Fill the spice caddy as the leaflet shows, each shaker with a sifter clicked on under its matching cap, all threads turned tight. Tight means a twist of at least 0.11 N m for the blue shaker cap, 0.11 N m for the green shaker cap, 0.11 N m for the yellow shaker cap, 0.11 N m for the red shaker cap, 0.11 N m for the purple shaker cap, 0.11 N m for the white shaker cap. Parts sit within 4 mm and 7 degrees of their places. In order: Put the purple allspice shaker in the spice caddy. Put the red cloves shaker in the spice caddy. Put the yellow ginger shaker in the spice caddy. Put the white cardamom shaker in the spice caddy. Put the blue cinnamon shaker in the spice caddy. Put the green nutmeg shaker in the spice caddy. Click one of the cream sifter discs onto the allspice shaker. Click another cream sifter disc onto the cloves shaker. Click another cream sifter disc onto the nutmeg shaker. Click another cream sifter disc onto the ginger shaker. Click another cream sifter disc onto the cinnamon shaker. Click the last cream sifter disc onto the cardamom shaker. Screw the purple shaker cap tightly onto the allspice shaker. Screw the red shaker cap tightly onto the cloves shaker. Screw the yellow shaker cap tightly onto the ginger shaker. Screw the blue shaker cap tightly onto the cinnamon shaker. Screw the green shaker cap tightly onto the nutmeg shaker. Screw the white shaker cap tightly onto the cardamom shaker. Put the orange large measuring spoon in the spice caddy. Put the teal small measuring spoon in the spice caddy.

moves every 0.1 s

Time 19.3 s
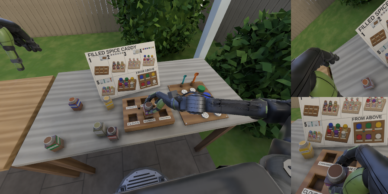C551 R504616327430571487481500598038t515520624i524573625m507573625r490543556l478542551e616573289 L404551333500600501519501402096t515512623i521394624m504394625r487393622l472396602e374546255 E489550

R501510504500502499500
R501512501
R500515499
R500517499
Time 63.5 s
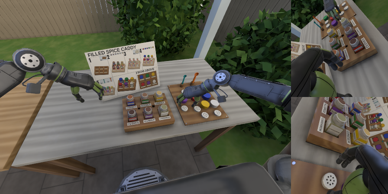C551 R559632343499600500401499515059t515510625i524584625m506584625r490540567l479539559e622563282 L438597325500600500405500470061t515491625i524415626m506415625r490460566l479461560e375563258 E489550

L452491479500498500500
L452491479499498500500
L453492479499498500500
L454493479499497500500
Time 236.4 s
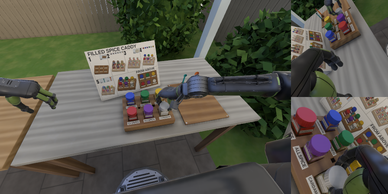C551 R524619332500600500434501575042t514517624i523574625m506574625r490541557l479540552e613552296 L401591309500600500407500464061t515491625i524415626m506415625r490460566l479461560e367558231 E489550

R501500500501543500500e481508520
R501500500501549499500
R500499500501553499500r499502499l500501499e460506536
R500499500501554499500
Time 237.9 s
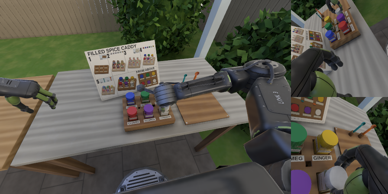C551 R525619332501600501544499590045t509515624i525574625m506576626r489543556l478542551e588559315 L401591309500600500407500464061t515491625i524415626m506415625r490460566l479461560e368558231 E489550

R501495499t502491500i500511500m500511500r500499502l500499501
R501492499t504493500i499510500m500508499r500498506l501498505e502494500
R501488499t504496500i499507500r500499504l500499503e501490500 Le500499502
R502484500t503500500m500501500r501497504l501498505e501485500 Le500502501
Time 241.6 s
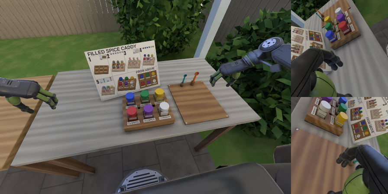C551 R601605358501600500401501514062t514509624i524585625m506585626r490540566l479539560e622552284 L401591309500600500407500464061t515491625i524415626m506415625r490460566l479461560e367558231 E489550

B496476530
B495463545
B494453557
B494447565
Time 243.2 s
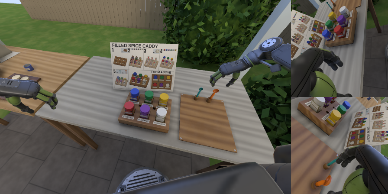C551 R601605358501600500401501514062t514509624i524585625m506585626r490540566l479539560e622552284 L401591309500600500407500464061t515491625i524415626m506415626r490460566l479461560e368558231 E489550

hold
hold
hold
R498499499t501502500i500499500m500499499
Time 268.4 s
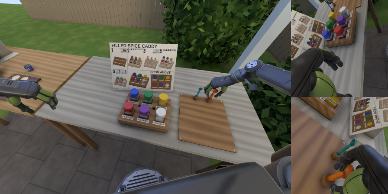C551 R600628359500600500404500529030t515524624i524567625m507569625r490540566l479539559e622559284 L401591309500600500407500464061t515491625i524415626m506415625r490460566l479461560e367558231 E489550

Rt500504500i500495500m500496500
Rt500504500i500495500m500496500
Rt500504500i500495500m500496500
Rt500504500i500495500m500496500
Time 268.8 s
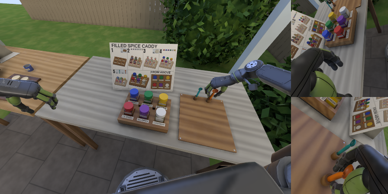C551 R600628359500600500404500529020t515528624i524561625m507564625r490540566l479539559e622559284 L401591309500600500407500464061t515491625i524415626m506415625r490460566l479461560e367558231 E489550

Rt500504500i500495500m500496500
Rt500504500i500495500m500496500
Rt500504500i500495500m500496500
Rt500505500i500495500m500496500
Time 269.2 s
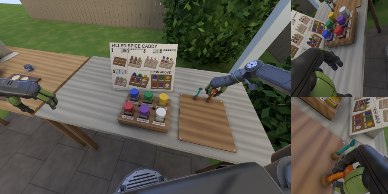C551 R600628359500600500404500529011t515532625i524556626m507560625r490540566l479539559e622559284 L401591309500600500407500464061t515491625i524415626m506415626r490460566l479461560e367558231 E489550

Rt499500500i500497500m500495500
Ri500500499m500495500
R499497499m500495500
R499487499m500495500
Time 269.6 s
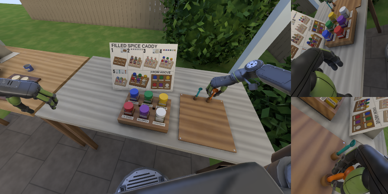C551 R600628359500600500404500529009t514531625i524555625m507554625r490540566l479539559e622559284 L401591309500600500407500464061t515491625i524415626m506415626r490460566l479461560e367558231 E489550

R499476497t501504499i499498500m500500499
R495469488t501508498i499496499m499500499r500501498l500500498
R487469477500499500500t501507498r500500497
R472476471t500505499l500500497
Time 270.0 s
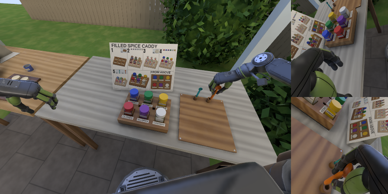C551 R596616353501600500404501528006t514534624i524555625m506554625r490540564l479539558e625556278 L401591309500600500407500464061t515491625i524415626m506415625r490460566l479461560e367558231 E489550

R458486471500498500500t501504499m500498499r500500497
R450492474l500501498
R448495478499498501500t501505499i499496499r500501498
R447496480499497501500m500499500r500501498l500501498
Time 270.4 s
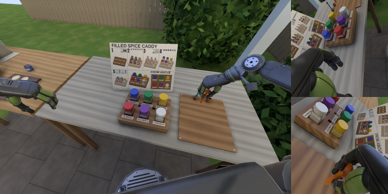C551 R575613343501600500403501525006t514533624i524555625m506553624r490541561l478540555e628555271 L401591309500600500407500464061t515491625i524415626m506415626r490460566l479461560e367558231 E489550

R446496482
R445497484500498500500r500501498e494496514 Le499500500
R445498485500498500500t501506499e491496520
R445498488500498501500l500500499e488497524
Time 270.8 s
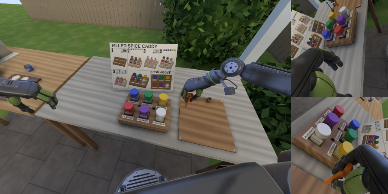C551 R551612336501600500402501522006t514534624i524555626m506554625r490542559l478540554e626554277 L401591309500600500407500464061t515491625i524415626m506415625r490460566l479461560e367558231 E489550

R445499489500498501500i499495498e484496529
R445499492500498500500t501506498m500498499r499500499l500501499
R445500494500498500500
R445502498501498501500
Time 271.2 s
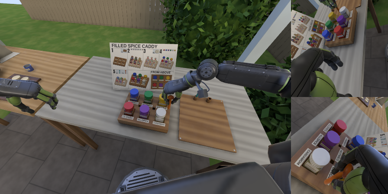C551 R527612333501600500402501519006t514534624i524554625m506553625r490542558l478541553e617553292 L401591309500600500407500464061t515491625i524415626m506415626r490460566l479461560e367558231 E489550

R448502503501498501500r500501499e466496538
R460502509l501500499
R474502514
R488501510
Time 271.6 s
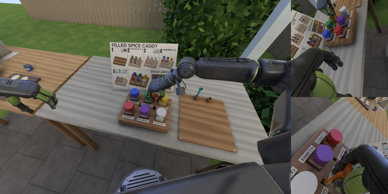C551 R512613337500600500402500517006t514534624i524554625m506553625r490543558l479541552e605551305 L401591309500600500407500464061t515491625i524415626m506415625r490460566l479461560e368558231 E489550

hold
hold
hold
R501499499500499500500
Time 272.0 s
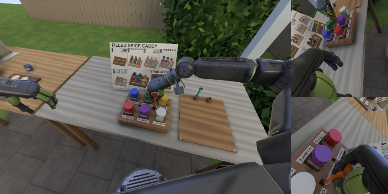C551 R512613338500600500402500517006t514534624i524554625m506553625r490543558l479541552e604551306 L401591309500600500407500464061t515491625i524415626m506415625r490460566l479461560e367558231 E489550

hold
R501501499499502501500
R502505500498505502500
R503507500497507503500
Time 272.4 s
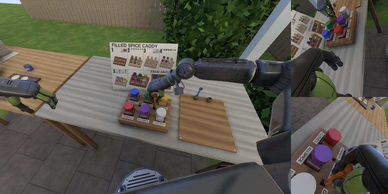C551 R512615338498600498402499521006t514534624i524554625m506553625r490543558l479541552e604552305 L401591309500600500407500464061t515491625i524415626m506415625r490460566l479461560e368558231 E489550

R503508501497508504500
R502508500498506503500
R501508499499503502500
R501508499
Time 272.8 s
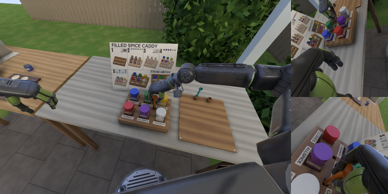C551 R512618338494600495404495528006t514534624i524554625m506553625r490543558l479541552e605555304 L401591309500600500407500464061t515491625i524415626m506415625r490460566l479461560e367558231 E489550

R501508500500500500500
R501508500
R501508499
R501506499
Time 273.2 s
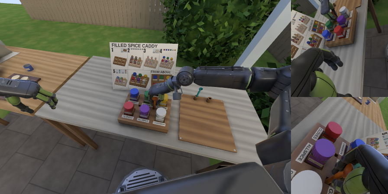C551 R512622338494600495404496528006t514534624i524554625m506553625r490543558l479541552e605556305 L401591309500600500407500464061t515491625i524415626m506415625r490460566l479461560e368558231 E489550

hold
Ri498494498m500499500
hold
hold
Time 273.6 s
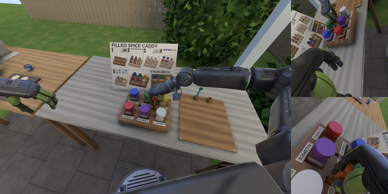C551 R512623338494600495404496528006t514534624i523554625m506553625r490543558l479541552e605557305 L401591309500600500407500464061t515491625i524415626m506415625r490460566l479461560e368558231 E489550

hold
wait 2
R502499499
hold
hold
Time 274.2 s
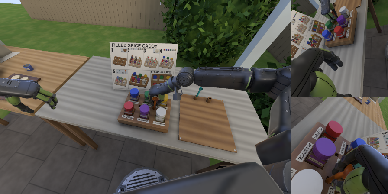C551 R512623338494600495404496528006t514533624i523554625m506553625r490543558l479541552e605557305 L401591309500600500407500464061t515491625i524415626m506415625r490460566l479461560e368558231 E489550

hold
R500504499500498500500t501505499i499495499m500500499
R500508499500496500500i499496499r500500501l500500501
R501509499500495500500t501504499r500499501
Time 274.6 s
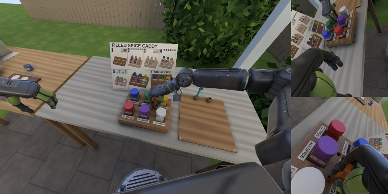C551 R512625338494600495403496525006t514533624i523554626m506554624r490542558l479541552e604558305 L401591309500600500407500464061t515491625i524415626m506415626r490460566l479461560e368558231 E489550

R501508499500495500500t501504499i500497498r500499502l500499502
R501507498t501503499e496501503
Ri500497499m500500501r500500502l501499502
Rr500500502
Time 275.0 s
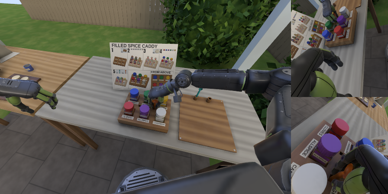C551 R512627338495600495402496521006t514533624i524554625m506554625r490541560l479540554e604559306 L401591309500600500407500464061t515491625i524415626m506415626r490460566l479461560e368558231 E489550

Ri499498500
Rl500500501
Rt500501500i500499500
R501501500t500499500i501500500r500500499l500500499
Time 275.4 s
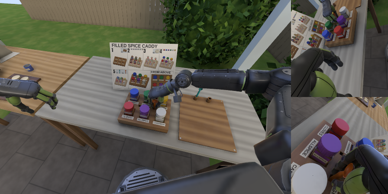C551 R512627338495600495402496521007t514533624i524555626m506555625r490541561l478540555e603559306 L401591309500600500407500464061t515491625i524415626m506415625r490460566l479461560e367558231 E489550

Rt500498500i500502500m500502500l500500499
R501501500t500496500i500504500m500505500
R501498499t500490500i500514499m500515500r500500502l500500501
R501494499t501485500i500520499m500520500r500500504l501499502
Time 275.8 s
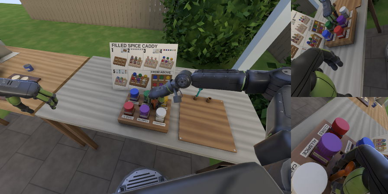C551 R512627338495600495402496521022t514527624i525563625m506564625r490541561l478540555e604559306 L401591309500600500407500464061t515491625i524415626m506415625r490460566l479461560e368558231 E489550

R500486500t501489500i499516500m500515500r500500505l501499504
R500478500m500508500
R501469499r500500504
R501462499r500499502l500500501
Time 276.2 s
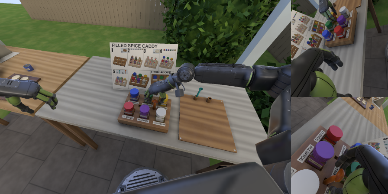C551 R512617338495600495402496521043t515518624i523575626m506575625r490541566l479539559e605556305 L401591309500600500407500464061t515491625i524415626m506415626r490460566l479461560e368558231 E489550

R506462501l500500501
R515468504e508487492
R527477508500499500500 Le500499501
R538484512501499499500
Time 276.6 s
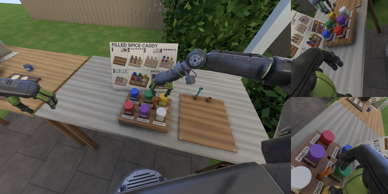C551 R520605341495600495402496521043t515518624i523575626m506575625r490540567l479539559e609551301 L401591309500600500407500464061t515491625i524415626m506415625r490460566l479461560e368558231 E489550

R545489516501499499500
R548496516501498499500
R548498516501498499500
R547500515501499499500
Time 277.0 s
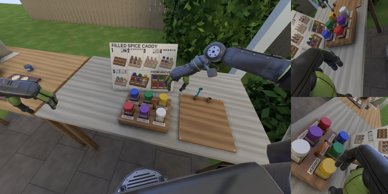C551 R540603348496600497402497519043t515518624i523575626m506575625r490540567l479539559e616552293 L401591309500600500407500464061t515491625i524415626m506415625r490460566l479461560e367558231 E489550

R546501516501499499500
R547503516501499498500
R547504516501499498500
R547505515501499499500e502500497 Le500501501
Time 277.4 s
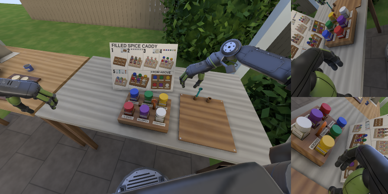C551 R561605356498600498401499517043t515518624i523575626m506575625r490540567l479539559e619554289 L401591309500600500407500464061t515491625i524415626m506415625r490460566l479461560e367558231 E489550

R546505515501498499500
R544506515
R538507513501499499500
R529506510
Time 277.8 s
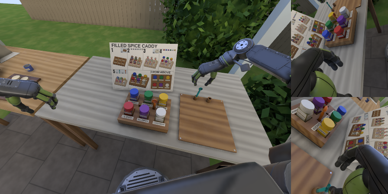C551 R578608362499600499401499515043t515518624i523575626m506575625r490540567l479539559e618555289 L401591309500600500407500464061t515491625i524415626m506415626r490460566l479461560e367558231 E489550

R518505505
R508502501501500499500
hold
hold
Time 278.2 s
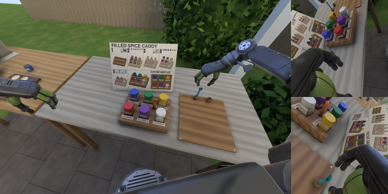C551 R582609363500600500401500515043t515518624i523575626m506575625r490540567l479539559e618555290 L401591309500600500407500464061t515491625i524415626m506415625r490460566l479461560e367558231 E489550

hold
hold
R499510499500501499500t500505500i500494500m500495500
R499522498
R499528498500501500500i500494500m500495500
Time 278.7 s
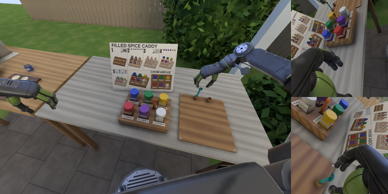C551 R581614363501600500401501516036t515521624i523571626m506572625r490540567l479539559e618557290 L401591309500600500407500464061t515491625i524415626m506415625r490460566l479461560e367558231 E489550

R500527499t500504500i500494500m500495500e497506505
R500525499t500504500i500494500m500495500
R500521499i500494500m500495500
R500513498t500504500i500494500m500495500
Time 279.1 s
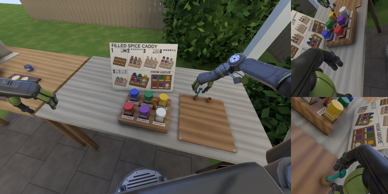C551 R581625363500600500401500517025t515525624i523564626m506566626r490540567l479539559e617560291 L401591309500600500407500464061t515491625i524415626m506415625r490460566l479461560e367558231 E489550

Rt500504500i500494500m500495500
Rt500504500i500494500m500494500
Rt500504500i500493500m500494500
Rt500504500i500493500m500494500
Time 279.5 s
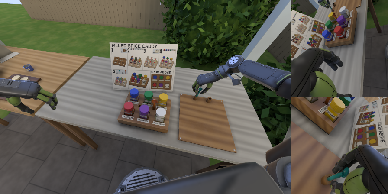C551 R581627363500600500401500517014t515529624i524557626m506559626r490540567l479539559e617560291 L401591309500600500407500464061t515491625i524415626m506415625r490460566l479461560e367558231 E489550

Rt500505500i500493499m500494499
Rt500505500m500494500
Rt500505500i500498499m500495500
Rt500505500m500498500
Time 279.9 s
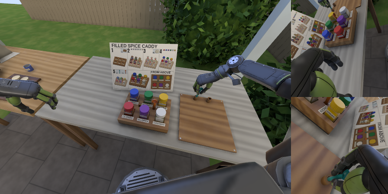C551 R581626363500600500401500517004t515534625i524551626m506553626r490540567l479539559e617560291 L401591309500600500407500464061t515491625i524415626m506415626r490460566l479461560e367558231 E489550

R500497499t500503499i499498500m500499499r500500499
R500488499t500507497i499495498m500497497r500500497l500501498
R498477499l501500497
R491467497t501508498i499494498m500494498r500500497
